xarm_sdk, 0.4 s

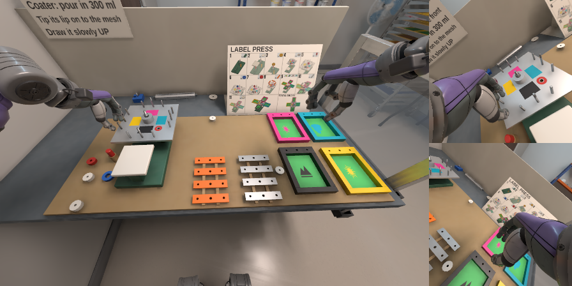R 479 -302 228, -1 0 -100, 97 25 -1, 39, tips 15 20 124, 24 74 125, 6 73 125, -10 40 66. L 537 301 157, 0 0 -100, -100 0 0, 29, tips 15 -25 124, 24 -68 125, 6 -69 125, -10 -40 65. Base. Head -2 50. Camera 177 -3 464, 65 -3 -76, -4 -100 0
right.set_servo_cartesian([479.4, -301.5, 227.6, -179.7, 0.0, 104.7])
right.set_gripper_position(346)
right.move_thumb(15.1, 19.6, 124.4)
right.move_index(23.5, 73.9, 125.1)
right.move_middle(6.0, 73.4, 125.3)
right.move_ring(-10.0, 40.1, 66.1)
left.set_servo_cartesian([537.2, 301.2, 156.9, -179.8, 0.2, -89.8])
left.set_gripper_position(254)
left.move_thumb(15.5, -25.3, 123.9)
left.move_index(23.5, -68.4, 125.1)
left.move_middle(5.9, -69.5, 124.9)
left.move_ring(-10.4, -40.2, 65.3)
base.move(0.0, 0.0, 0.0)
head.move(-2.5, 49.7)

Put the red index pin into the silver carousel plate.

right.set_servo_cartesian([479.8, -301.5, 227.6, -179.7, 0.0, 104.7])
right.move_thumb(15.2, 19.4, 124.4)
right.move_index(23.8, 73.2, 125.3)
right.move_middle(6.0, 73.6, 125.4)
right.move_ring(-10.0, 40.4, 66.5)
left.set_servo_cartesian([491.7, 348.2, 117.4, -180.0, -0.1, -78.4])
left.set_gripper_position(287)
left.move_thumb(15.1, -22.5, 124.4)
left.move_index(23.5, -69.9, 125.4)
left.move_middle(5.8, -70.4, 125.5)
left.move_ring(-10.4, -39.8, 65.6)
head.move(-2.6, 49.7)
